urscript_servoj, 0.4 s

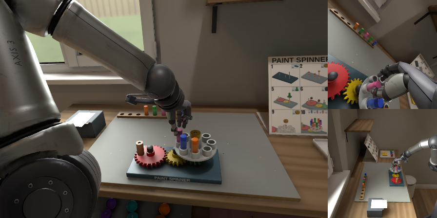R joints 154 -16 -62 140 -79 30 90, 310 -414 144, 3 -6 -100, 69 -72 6, 27, tips 12 19 105, 20 59 106, 5 59 106, -8 34 55. Torso joints 694. Base. Camera -146 -245 435, 87 -25 -43, -30 -95 -6
servoj([2.6817, -0.2764, -1.0867, 2.4369, -1.3845, 0.5279, 1.5626])
rq_move(169)
set_thumb([0.012, 0.019, 0.105])
set_index([0.020, 0.059, 0.106])
set_middle([0.005, 0.059, 0.106])
set_ring([-0.008, 0.034, 0.055])
set_torso([0.694])
set_base([0.000, 0.000, 0.0000])

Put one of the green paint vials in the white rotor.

servoj([2.5852, -0.1604, -1.0333, 2.0852, -1.6560, 0.5913, 1.8327])
rq_move(164)
set_index([0.020, 0.060, 0.106])
set_middle([0.005, 0.060, 0.106])
